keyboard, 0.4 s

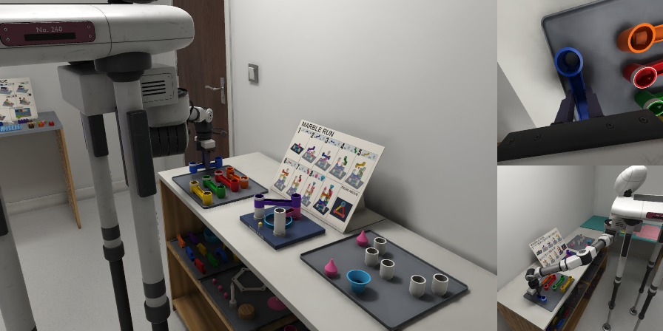R -193 615 1639, 0 100 0, 51 0 -86, 21. Base. Camera 662, -1 35 94, 100 2 0

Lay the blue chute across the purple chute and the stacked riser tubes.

> d31 r44 s60 q11 x6
